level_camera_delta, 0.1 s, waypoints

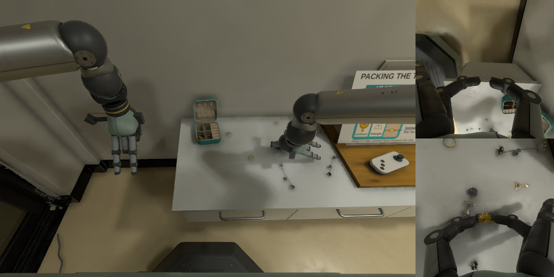R 322 572 422, 28 88 39, 94 -17 -28, 29, tips 0 -23 128, 23 101 131, 0 23 131, -23 103 129. L -226 446 347, 0 100 1, 1 -1 100, 14, tips 0 17 129, 23 -103 129, 0 -15 131, -23 -103 129. Base. Head 0 50. Camera 578, 0 77 64, 100 0 0

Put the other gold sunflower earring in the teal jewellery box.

R501502500500500499491t500504501i500501500m500496500r500500500 L500500500500500499499t500500499i500500500m500500500r500500500 B500500500 E499500
